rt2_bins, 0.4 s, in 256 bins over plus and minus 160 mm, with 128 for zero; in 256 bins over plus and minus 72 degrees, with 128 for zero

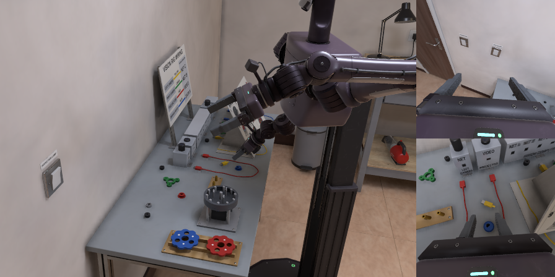R 227 -308 76, 54 -33 -78, -52 -85 0, 43. L 454 402 603, 86 -8 -50, -6 -100 5, 110. Base. Camera 608 1370 1069, -13 -87 -47, -99 13 3

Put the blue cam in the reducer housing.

0 111 129 109 128 128 128 155 128 128 128 128 128 128 0 128 128 128
